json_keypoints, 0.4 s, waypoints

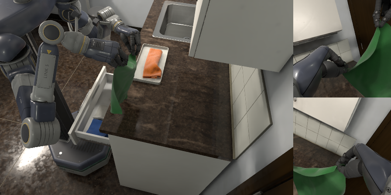R 459 -136 1265, 34 30 -89, 93 3 37, 0, tips 15 42 124, 24 49 125, 6 53 124, -10 43 56, -22 41 51. L 458 42 1167, 44 -56 -70, -79 14 -60, 0, tips 15 -42 126, 24 -49 125, 6 -51 126, -10 -43 56, -22 -42 51. Base. Camera 658 -655 1761, -11 61 -79, 97 23 3
{"right": {"points": [418.4, -171.6, 1372.0, 450.1, -136.1, 1261.5, 468.7, -135.5, 1268.8], "thumb": [14.6, 41.7, 123.5], "index": [23.9, 48.8, 125.0], "middle": [6.1, 53.4, 124.2], "ring": [-10.3, 42.6, 56.0], "little": [-21.7, 41.4, 51.2]}, "left": {"points": [405.0, 108.8, 1250.7, 450.2, 43.1, 1160.5, 466.0, 40.4, 1172.6], "thumb": [14.7, -41.9, 125.5], "index": [24.4, -49.1, 125.3], "middle": [6.4, -51.1, 126.0], "ring": [-10.1, -43.3, 55.8], "little": [-21.8, -41.8, 51.0]}, "base": [0.0, 0.0, 0.000]}

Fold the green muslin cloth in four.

{"right": {"points": [421.2, -209.1, 1350.0, 447.8, -170.0, 1239.3, 466.7, -169.5, 1245.9], "thumb": [16.9, 56.1, 118.0], "index": [21.2, 40.8, 121.5], "middle": [5.4, 47.8, 121.7], "ring": [-10.5, 42.9, 55.8], "little": [-20.9, 40.6, 51.8]}, "left": {"points": [412.5, 86.0, 1271.3, 446.7, 28.6, 1171.1, 464.3, 25.4, 1181.0], "thumb": [16.6, -63.1, 117.7], "index": [21.0, -40.2, 121.7], "middle": [5.3, -40.9, 120.4], "ring": [-10.3, -43.6, 55.6], "little": [-21.2, -41.1, 51.2]}, "base": [-0.2, 0.0, 0.000]}
